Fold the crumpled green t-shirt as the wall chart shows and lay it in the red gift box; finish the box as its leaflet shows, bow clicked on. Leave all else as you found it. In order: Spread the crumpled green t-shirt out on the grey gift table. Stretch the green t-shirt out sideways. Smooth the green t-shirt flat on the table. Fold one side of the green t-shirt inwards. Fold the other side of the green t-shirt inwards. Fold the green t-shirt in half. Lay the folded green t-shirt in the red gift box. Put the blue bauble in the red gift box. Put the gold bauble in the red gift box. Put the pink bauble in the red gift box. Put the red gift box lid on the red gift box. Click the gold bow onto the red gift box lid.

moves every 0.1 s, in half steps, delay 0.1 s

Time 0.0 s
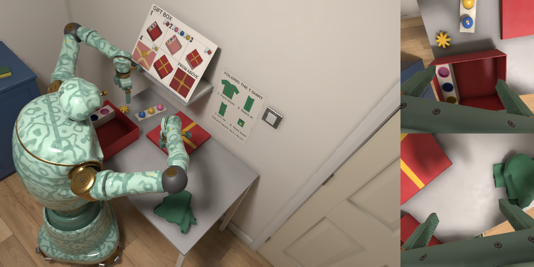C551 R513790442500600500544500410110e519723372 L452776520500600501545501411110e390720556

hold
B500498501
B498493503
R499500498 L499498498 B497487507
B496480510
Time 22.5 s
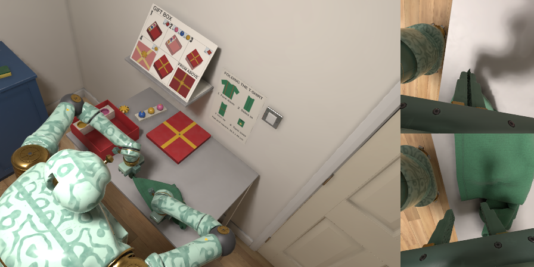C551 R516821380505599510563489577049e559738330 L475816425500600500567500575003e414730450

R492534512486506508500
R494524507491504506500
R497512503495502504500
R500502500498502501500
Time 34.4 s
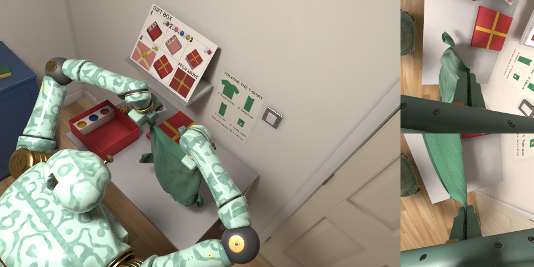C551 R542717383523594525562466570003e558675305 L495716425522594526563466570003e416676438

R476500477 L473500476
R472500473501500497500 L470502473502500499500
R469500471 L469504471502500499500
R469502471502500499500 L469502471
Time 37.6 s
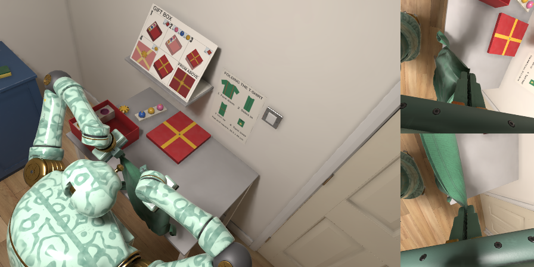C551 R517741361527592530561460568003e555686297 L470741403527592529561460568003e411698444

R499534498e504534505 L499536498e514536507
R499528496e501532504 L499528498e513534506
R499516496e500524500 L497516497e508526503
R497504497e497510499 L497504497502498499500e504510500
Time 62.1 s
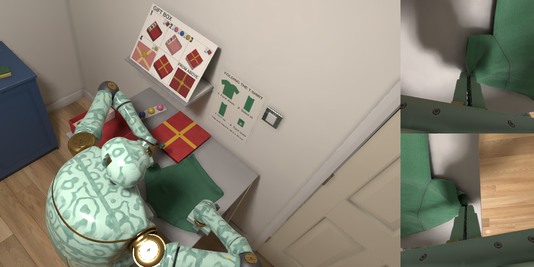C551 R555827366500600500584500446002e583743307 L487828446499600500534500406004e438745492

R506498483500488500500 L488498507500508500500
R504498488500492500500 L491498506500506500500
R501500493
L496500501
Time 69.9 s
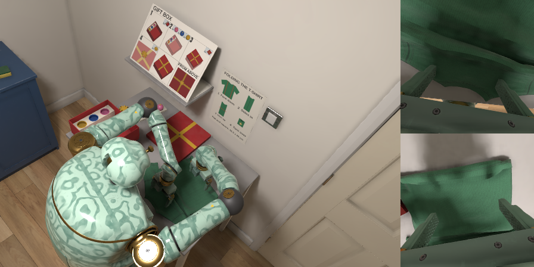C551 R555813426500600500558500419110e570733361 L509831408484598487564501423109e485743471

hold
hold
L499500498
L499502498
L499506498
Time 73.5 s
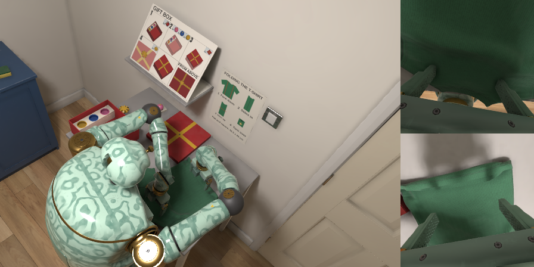C551 R555813426500600500558500419110e570733361 L503833397485598487565500424109e490747466

hold
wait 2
R497506503
R492514507
R489526511500502500500
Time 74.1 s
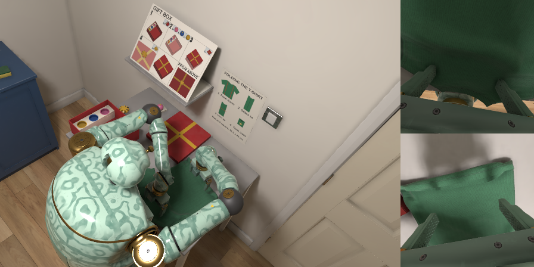C551 R555815426500600500558500419110e570734362 L503833397485598487565500424109e490747466

R488534513
R488538513500502500500
R489542511500504500500
R490542508
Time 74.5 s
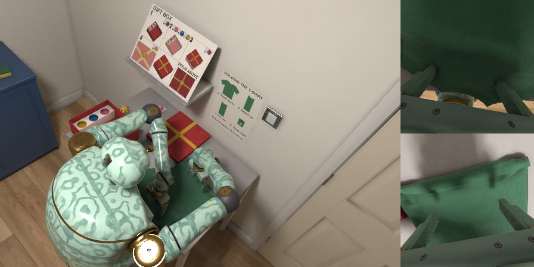C551 R552823429500600500556500417110e568740366 L503833397485598486565500424109e490747466

R494538507
R498528505
R499520503
R498510501
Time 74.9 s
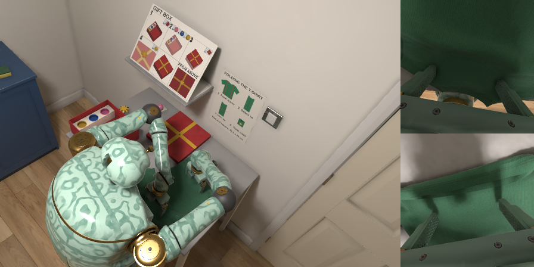C551 R552830431500600500556500417110e567745368 L503833397485598486565500424109e490747466

hold
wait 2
R499502498
R499504498
R500506500
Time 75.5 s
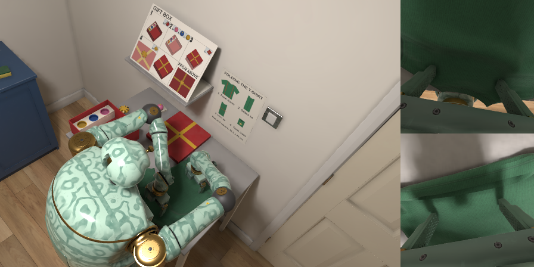C551 R552831430500600500556500417110e567745368 L503833397485598486565500424109e490747466

R500506500
R500504500
R500504500
R499506498
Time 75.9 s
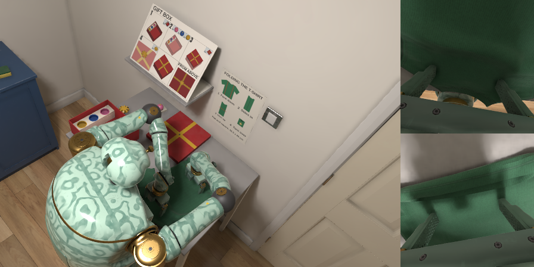C551 R552832431500600500556500417110e567746368 L503833397485598486565500424109e490747466

R499506498
R499506498
R499498498 L500500500500500500500
hold
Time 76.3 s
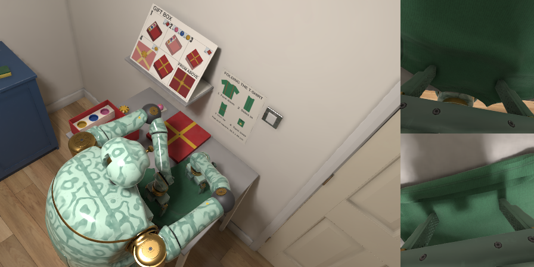C551 R552833430500600500556500417110e567747368 L503833397485598486565500424109e490747466

hold
hold
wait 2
R500500500
R503500503
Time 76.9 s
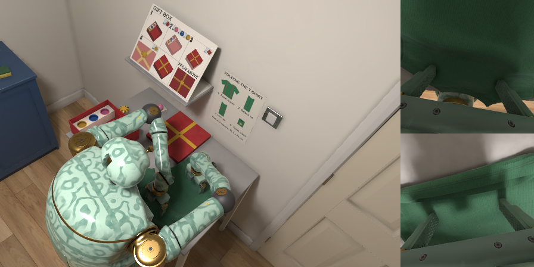C551 R552833430500600500556500417110e567747368 L503833397485598486565500424109e490747466

R507500506
R509500507
R514500509
R515500511
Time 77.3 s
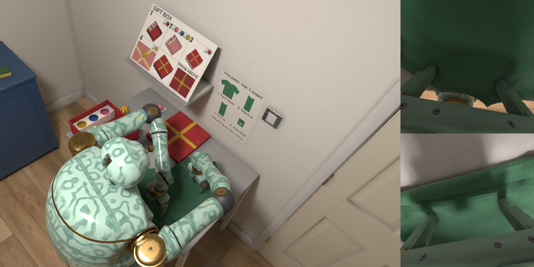C551 R554833432500600500556500417110e566748369 L503833397485598486565500424109e490747466

R515500511
R517500510
R517500510502502499500
R518500512
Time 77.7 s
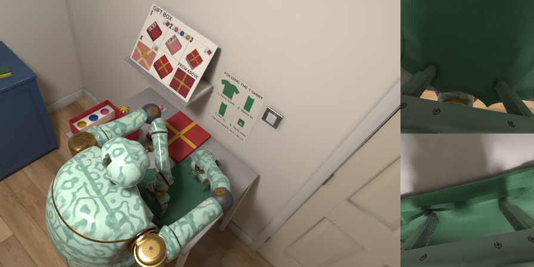C551 R558833434500600500556500417110e566749370 L503833397485598486565500424109e490747466

R518500512
R516500513
R516500513
R517500510
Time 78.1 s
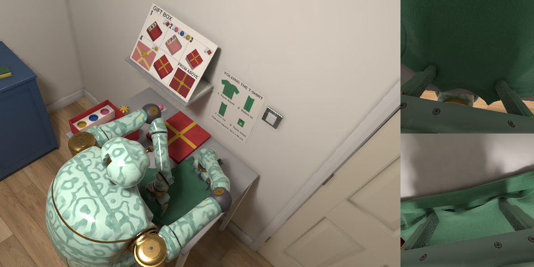C551 R561833437500600500556500417110e565751371 L503833397485598487565500424109e490747466

R517500510
R518500512
R518500512
R515500511
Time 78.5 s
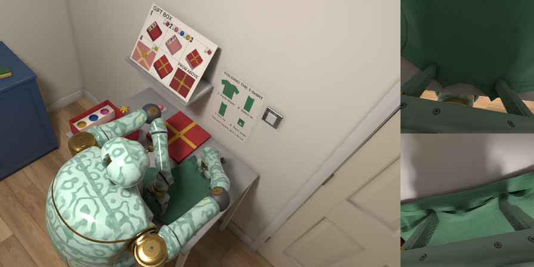C551 R565833440500600500556500417110e563753372 L503833397485598487565500424109e490747466

R515500511
R518500512
R518500512
R515500511
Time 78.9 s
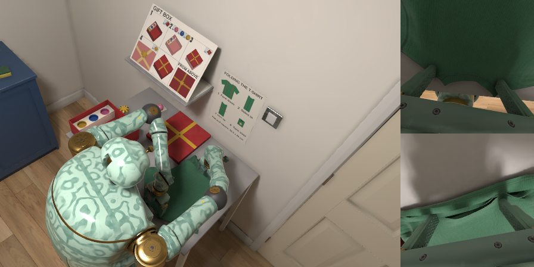C551 R569833442500600500555500417110e561755375 L503833397485598487565500424109e490747466

R515500511
R515500511
R513500510
R511500506
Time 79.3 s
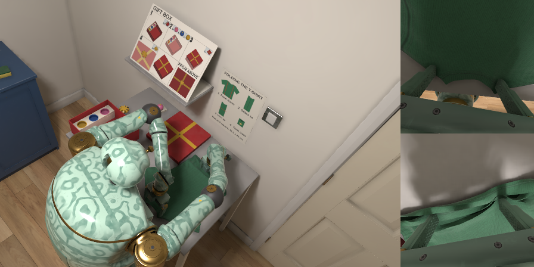C551 R572833444500600500555500417110e558757377 L503833397485598486565499424109e490747466

R506502504
R503502503
hold
R500500500
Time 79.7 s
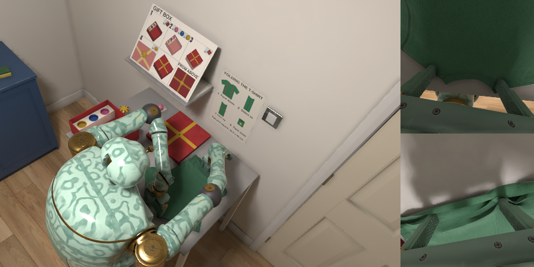C551 R573833445500600500555500417110e557758378 L503833397485598486565499424109e490747466

hold
hold
L499496498
L499494498
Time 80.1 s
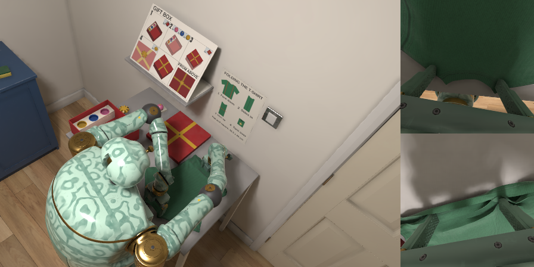C551 R573833445500600500555500417110e557758378 L503833397485598486565500424109e490747466

L500496500
hold
hold
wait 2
L510502509
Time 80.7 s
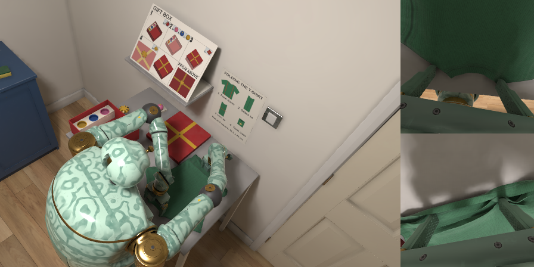C551 R573833445500600500555500417110e557758378 L503832397485598486565500424109e490747466

L528504526
L540506536
L544506539
L534506532
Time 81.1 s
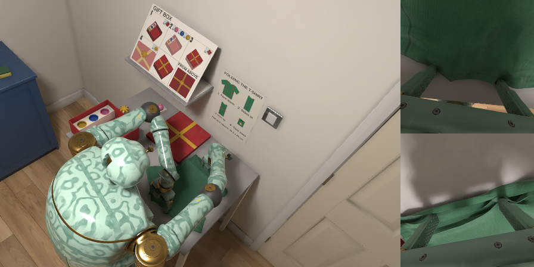C551 R573832445500600500556500417110e557758378 L511833404485598486565500424109e488746468

L517508515
L504506505
hold
hold
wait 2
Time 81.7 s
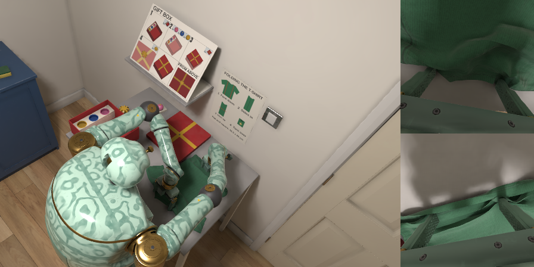C551 R573832445500600500556500417110e557758378 L513833406485598486565499424109e488746469

L497506499
L497506497
L493506494
L490506491
L485506489500500500500
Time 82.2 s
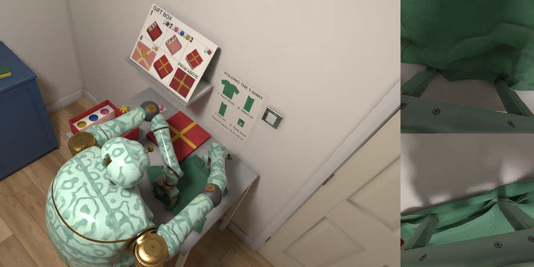C551 R573833445500600500556500417110e557758378 L512833405485598487565499424109e488746469

L485506489
L485506489
L484506487
L484506487
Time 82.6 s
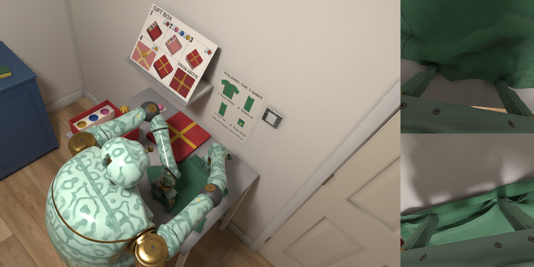C551 R573833445500600500556500417110e557758378 L510833403486598487565499424109e488746468

L484506487
L484506487
L484506487
L484506487
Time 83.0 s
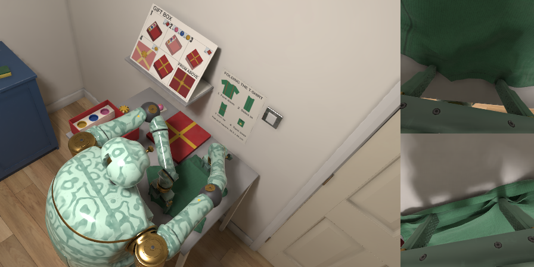C551 R573833445500600500556500417110e557758378 L507833401486598487565499424109e489746468

L484506487
L485506489
L485506489
L487506490
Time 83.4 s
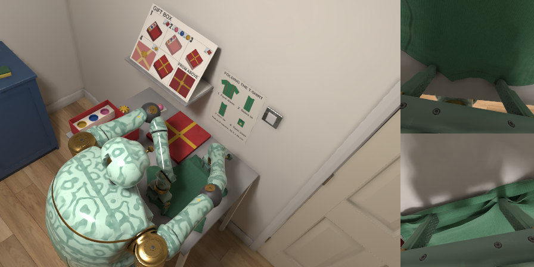C551 R573833445500600500556500417110e557758378 L505833399486598487565499424109e489747467

L488506492
hold
L494506496
hold
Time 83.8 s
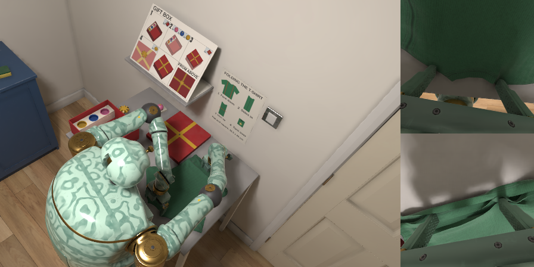C551 R573833445500600500556500417110e557758378 L504833398486598487565499424109e490747467

hold
R500496500 L497500497
R500490500 L497492499
R500480500 L499482503
R499474498 L501474504
R497472499 L502470506
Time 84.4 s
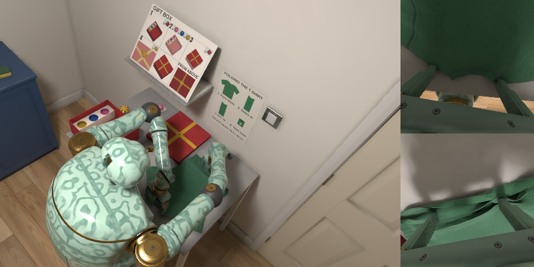C551 R573830445500600500556500417110e559755377 L504831399485598486565499424109e489745468

R498474501 L502470506
R500478500 L501476504
R499484498 L501484502
L500492500
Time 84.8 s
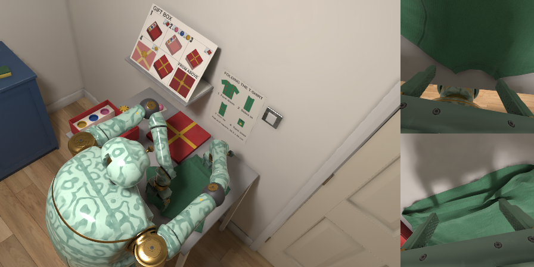C551 R573824445500600500556500417110e560752376 L505825400485598486565499424109e487741469

hold
hold
hold
R499498498500500500497 L501498502
R502496495 L504492511502500499500
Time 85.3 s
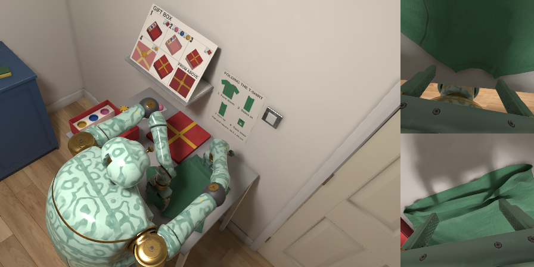C551 R573824445500600500556500417110e560752376 L505824400485598486565499424109e487741469

R509492490500498500490 L510484526503498497491
R513488484 L517476543503498497500
R515484479500498500491 L522472556503500497491
R518482475 L530468563505500496500
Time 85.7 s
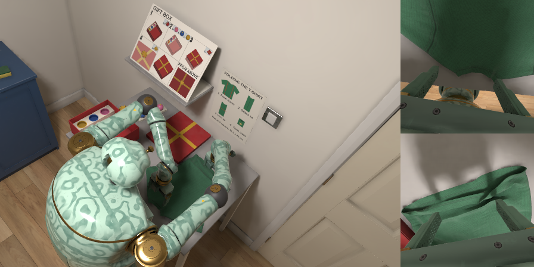C551 R575822442500600500557500417091e563750373 L508820407487598488566499425091e482736473

R519482473500498500492 L531468567505498496492
R521482472 L534472568504498494500
R520486475498498501492 L537476569506500493492
R518488475 L538480569507500495500
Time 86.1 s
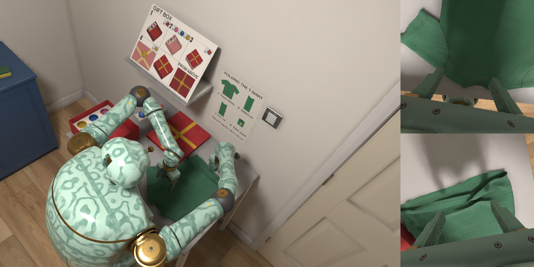C551 R579818436500600501558500418075e568747367 L516814423491599491567499425075e474730477

R516488476500498500493e515484479 L539484566505498496493
R518490475500498500500 L543490565505498496500
R517494478498498501494 L546494566505498496494
R517496478500498500500 L547498563505498496500
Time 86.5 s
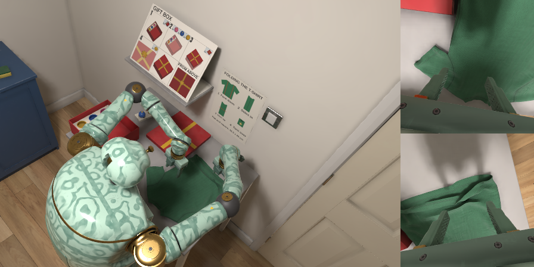C551 R583816431500600500559500419062e571745362 L525811438494600495567500426062e472729478

R515496479500498500495 L549500562505498496495
R515494479500498500500 L549502562505498496500
R515496479500498500495 L549502564503498497495
R515496479500498500500 L551504563503498497500
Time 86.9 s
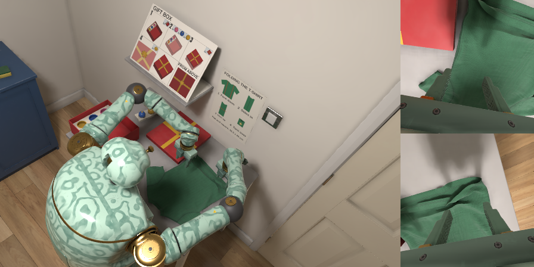C551 R587815427500600500560500420052e574744357 L536811452497600497568500427052e474731477

R513498480500498500495 L553508563504498494495
R512498482 L552510559
R511498485498498501500 L545512553503498497500
R508498488 L535510540
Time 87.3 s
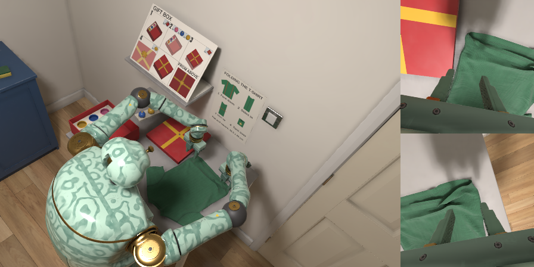C551 R590815422500600500561500421047e576744354 L548813466499600499569500428047e480736474

R503500492 L524508527
R500498496 L512504513
R499498498500500500497 L503500503502500499497
L500498500502500499497
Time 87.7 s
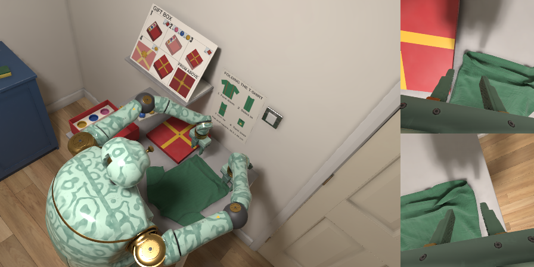C551 R591815421499600500562500421046e576744353 L552815471499600499570500428047e482738473

hold
hold
hold
B500501497
B500504487
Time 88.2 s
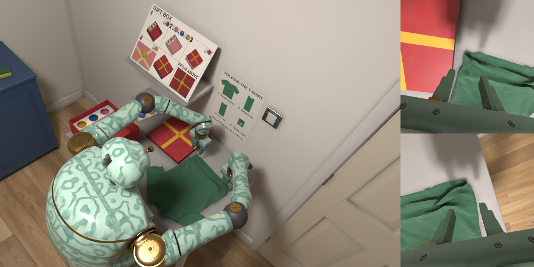C551 R591815421499600500562500421044e576744353 L552815471500600500569500428044e483738473

B500507472
B500511459
B499514448
B499517438
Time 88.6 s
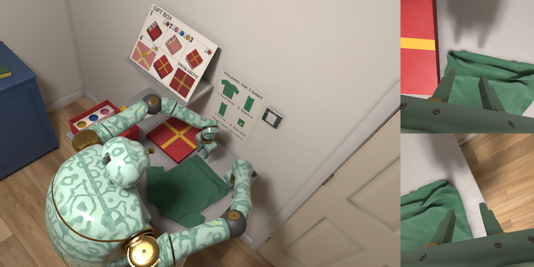C551 R595815407499600500552500414044e573744342 L563815461500600500560500420044e494738472

B500519432
B500519429
R500500500 B500519429
B500519431
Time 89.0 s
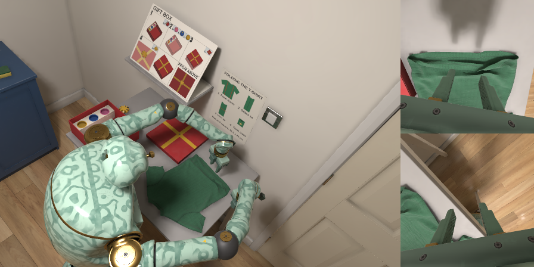C551 R599815381499600500532500405044e563744322 L579815441500600500542500409044e514738466

B500517438
B500514446
B500511457
B500508469
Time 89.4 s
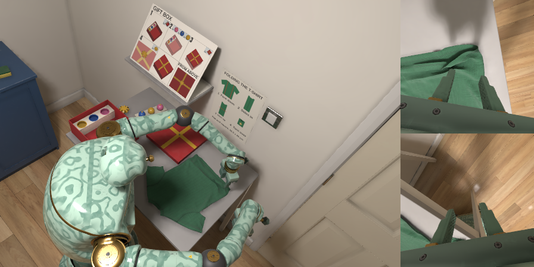C551 R598815361499600500516500401044e552744309 L588815423500600500526500403044e529738459

L498498501499500498500 B500505484
hold
hold
L499500498
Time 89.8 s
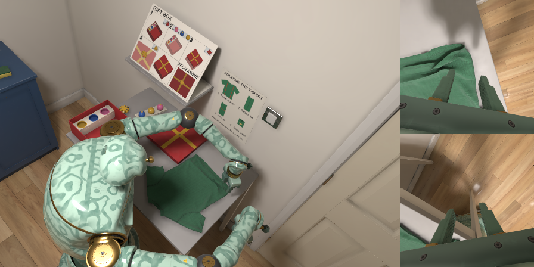C551 R597815358499600500513500401044e550744307 L590815421500600500523500403044e531738458

hold
hold
hold
Le500492496
Le500480489
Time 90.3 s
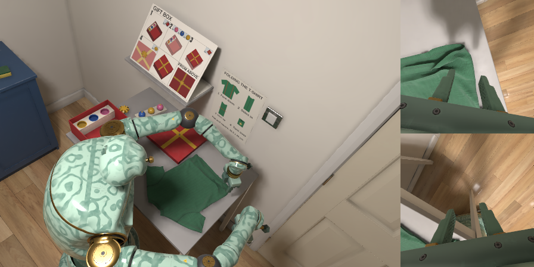C551 R598815358499600500513500401044e550744307 L590815421500600500523500403044e531737458

Le501474482
Le501472480
Le500472478
hold
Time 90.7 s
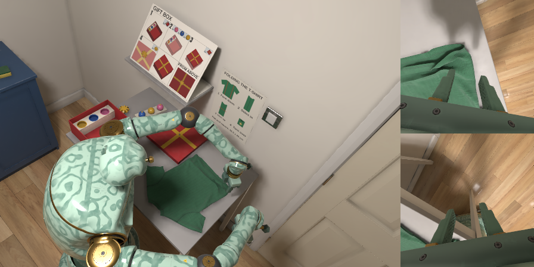C551 R597815358499600500513500401044e550744307 L590815421500600500523500403044e531731454

hold
hold
hold
hold
R488496503500494500500 L490500506500496500504
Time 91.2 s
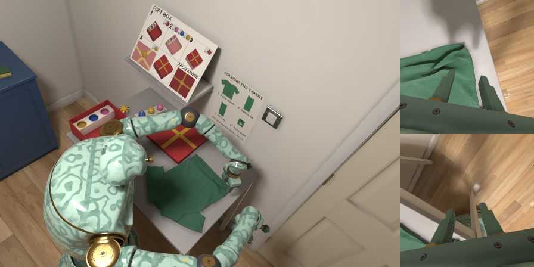C551 R598815358499600500513500401044e550744307 L590815421500600500523500403044e531731453

R479496506500488500500 L483500516500490500508
R468494513500482500500 L474500526500486500500e488498539
R457494517500478500500 L467502531500482500506e482502552
R452494519500474500500 L462506535500478500500e480504553
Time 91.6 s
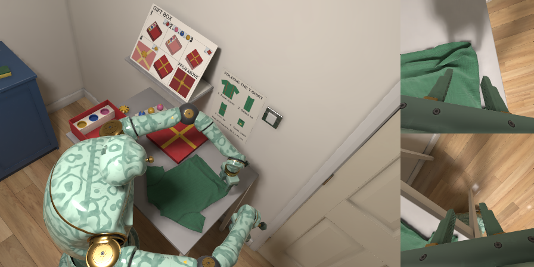C551 R592815360499600500523500403044e550743305 L585816425500600500531500405058e528730461

R450494520500470500500 L463506536500476500506e478506552
R448496521500470500500 L462510535501476502500e477504546
R450498520500470500500 L466510533499478503506e480506541
R452500519500470500500 L469512530500478500500e479506539
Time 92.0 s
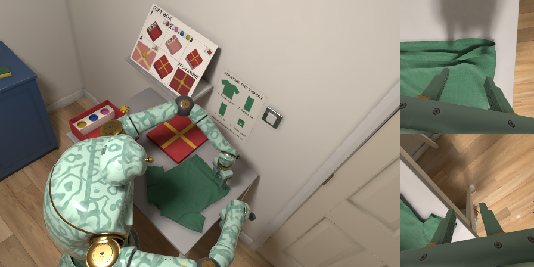C551 R581814365500600500544500410044e550741303 L577818433500600500548500412070e523731472

R452498519500470500500 L470512527500478500503e481508533
R452500519500470500500 L474512526500484500500e482512531
R454502519500470500500 L477514524500492500503e482518531
R454504519501470502500 L477520522501494502500
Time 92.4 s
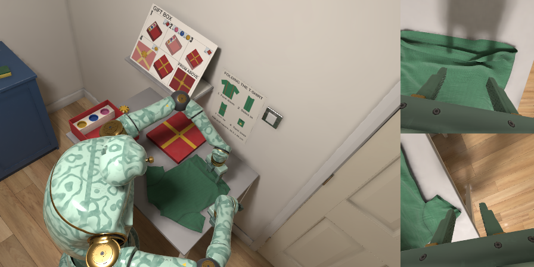C551 R571814369501600500564500423044e550741304 L572820439501600500559499420076e518734480

R455506518501472502500 L478522520501494502503
R459506516500472500500 L483520516500496500500
R463506515500474500500 L486520514500496500500
R472506511500480500500 L489518511500496500500
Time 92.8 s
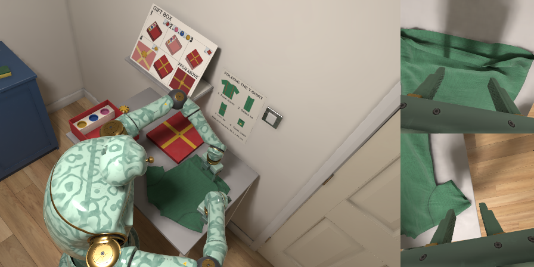C551 R562815373500600500580500439044e550743305 L568825443500600500562500422079e516736483

R481504507500486500500 L492512507
R491502504
L498500501
hold
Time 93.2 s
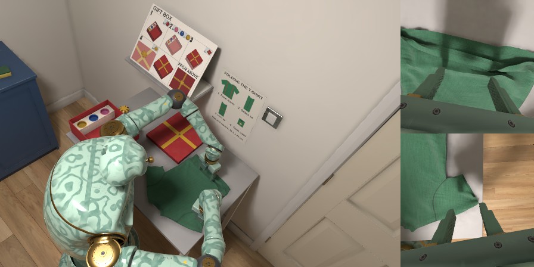C551 R558816375500600500584500446044e550743306 L566828444500600500563500423079e516737484

hold
R497498499
L499498498 B500499501
R497498497500502500500 L500498496 B501498504
R495500493 L501498493500502500500 B502496507
R493500494500504500500 L503500492500504500500 B503495510
